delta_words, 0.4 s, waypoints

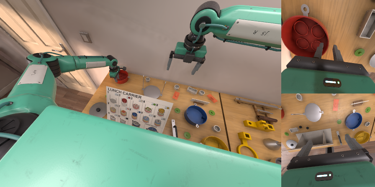R 199 327 352, 1 100 1, 96 -1 -27, 110. L -220 673 590, 0 100 0, -28 0 -96, 32. Base. Camera 739, 0 84 54, 100 0 0

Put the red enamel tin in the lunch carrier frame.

R right 34 down 80 away 42 tipaway 2 cw 5 tipright 1 close 46 L down 29 tipaway 0 B500500500
